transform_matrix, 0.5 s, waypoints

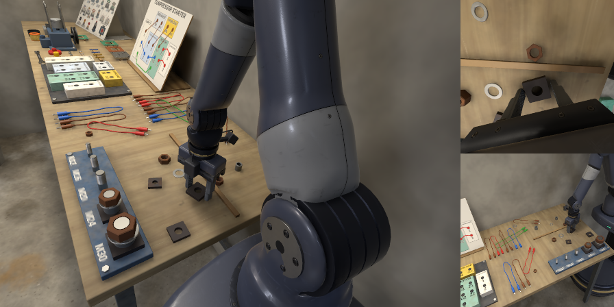R 376 -69 13, 1 0 -100, -97 -24 -1, 55. Base. Camera 14 225 483, 55 -59 -59, -65 -75 15
matrix: 0.244 -0.970 0.007 0.376 -0.970 -0.244 0.000 -0.069 0.002 -0.007 -1.000 0.013; gripper: 0.055
base: 0.000 0.000 0.000

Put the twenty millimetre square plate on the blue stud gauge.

matrix: 0.245 -0.970 0.011 0.375 -0.970 -0.245 -0.004 -0.068 0.006 -0.010 -1.000 0.014; gripper: 0.036
